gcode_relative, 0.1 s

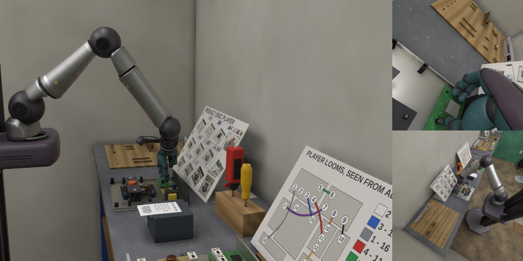R 530 -11 857, 8 -1 -100, 3 100 -1, 36, tips 15 22 124, 24 75 126, 6 72 125, -10 41 64, -22 40 57. Base. Camera 216 -1545 1368, 27 94 -21, 96 -27 1

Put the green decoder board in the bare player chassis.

G91 G1 X2.6 Y7.1 Z13.6 A0.0 B0.0 C0.0 S35.0
M100 (index) 0.0 -2.4 -0.2
M100 (ring) 0.0 0.0 1.5
M100 (little) -0.3 -0.1 1.5
